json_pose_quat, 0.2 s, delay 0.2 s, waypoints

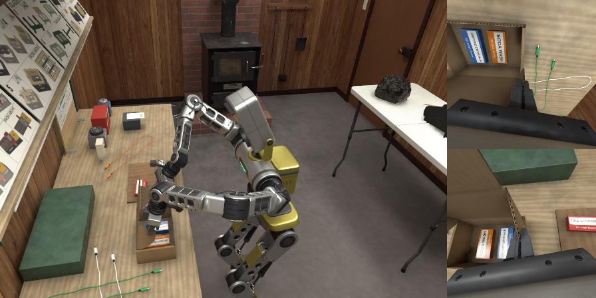R 518 -68 164, 64 5 -76, 11 -99 3, 2. L 543 175 186, 26 -3 -97, 24 97 3, 2. Base. Camera 541 1101 1214, -24 -78 -57, -96 27 3
{"right": {"position": [0.518, -0.068, 0.164], "rotation": [0.006, -0.937, -0.058, -0.344], "gripper": 0.002}, "left": {"position": [0.543, 0.175, 0.186], "rotation": [0.131, 0.124, 0.984, -0.001], "gripper": 0.002}, "base": [0.000, 0.000, 0.000]}

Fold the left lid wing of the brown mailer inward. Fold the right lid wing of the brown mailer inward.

{"right": {"position": [0.495, -0.057, 0.129], "rotation": [-0.019, -0.861, 0.038, -0.507], "gripper": 0.000}, "left": {"position": [0.510, 0.169, 0.156], "rotation": [0.308, 0.023, 0.951, -0.010], "gripper": 0.000}}
